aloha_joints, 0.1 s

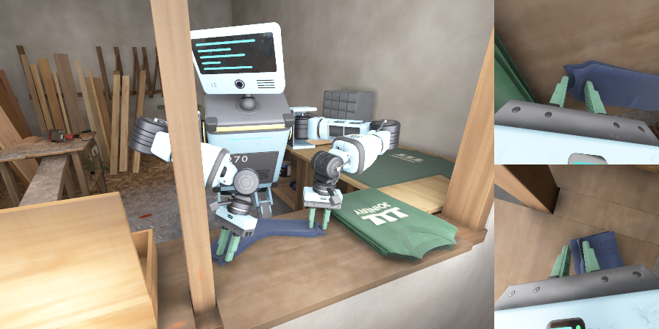R joints 135 17 -116 94 -97 83 -55, 564 -134 26, 24 -35 -91, -76 -65 5, 24. L joints 125 43 -100 112 92 -79 54, 470 173 22, -1 -5 -100, -26 -96 6, 32. Torso joints 355. Base. Camera 1113 -136 477, -93 12 -34, 14 99 -3
[2.175, 0.752, -1.751, 1.963, 1.597, -1.382, 0.939, 0.29, 2.348, 0.296, -2.031, 1.635, -1.698, 1.454, -0.964, 0.22, 0.355, 0.000, 0.000, 0.000]

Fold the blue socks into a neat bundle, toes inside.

[2.170, 0.774, -1.745, 1.954, 1.610, -1.379, 0.911, 0.43, 2.374, 0.291, -2.006, 1.612, -1.668, 1.475, -1.023, 0.22, 0.356, 0.000, 0.000, 0.000]
